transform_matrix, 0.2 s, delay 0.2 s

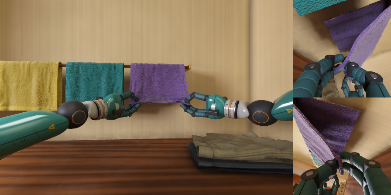R 717 -201 972, 75 66 8, 32 -25 -91, 0, tips 0 -8 146, 12 5 147, -12 5 147. L 717 -2 975, 73 -68 10, -33 -22 92, 0, tips 0 7 146, 12 -5 147, -12 -5 148. Base. Head -4 0. Camera 187 -6 995, 100 -7 0, -7 -100 0
right matrix: 0.578 0.324 0.749 0.717 -0.710 -0.253 0.657 -0.201 0.403 -0.911 0.084 0.972; gripper: 0.000; thumb: 0.000 -0.008 0.146; index: 0.012 0.005 0.147; middle: -0.012 0.005 0.147
left matrix: 0.600 -0.330 0.729 0.717 0.703 -0.217 -0.677 -0.002 0.381 0.919 0.102 0.975; gripper: 0.000; thumb: 0.000 0.007 0.146; index: 0.012 -0.005 0.147; middle: -0.012 -0.005 0.148
base: 0.000 0.000 0.000
head: -0.072 -0.001

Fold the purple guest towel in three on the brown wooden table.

right matrix: 0.586 0.306 0.751 0.707 -0.716 -0.238 0.656 -0.201 0.379 -0.922 0.080 0.971; thumb: 0.000 0.019 0.130; index: 0.012 -0.015 0.136; middle: -0.012 -0.016 0.135
left matrix: 0.609 -0.308 0.731 0.707 0.708 -0.205 -0.676 -0.002 0.358 0.929 0.093 0.976; thumb: 0.000 -0.021 0.129; index: 0.012 0.017 0.135; middle: -0.012 0.019 0.135
head: -0.073 0.001
